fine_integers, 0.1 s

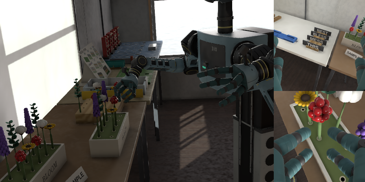R 422 -330 202, 64 46 -61, 59 -81 1, 22, tips 19 -19 131, 19 19 131, -19 19 131, -19 -19 131. L 375 428 437, 96 -14 -23, -11 -99 13, 112, tips 19 66 131, 19 -66 131, -19 -66 131, -19 66 131. Base. Camera 900 1300 752, -31 -90 -29, -94 35 -8
42219,-33040,20164,-24742,-8073,-12165,2237,1859,-1930,13053,1857,1927,13089,-1857,1922,13069,-1857,-1880,13079,37524,42792,43677,23368,-131,18329,11170,1857,6612,13103,1857,-6615,13100,-1857,-6615,13100,-1857,6615,13100,0,0,0

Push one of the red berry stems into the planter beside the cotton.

43729,-31801,24824,-23575,-7699,-13720,2232,1859,-1934,13049,1857,1916,13094,-1857,1934,13064,-1857,-1821,13085,37507,42806,43679,23369,-133,18335,11170,1857,6612,13103,1857,-6616,13100,-1857,-6616,13100,-1857,6616,13100,-1,-16,-1
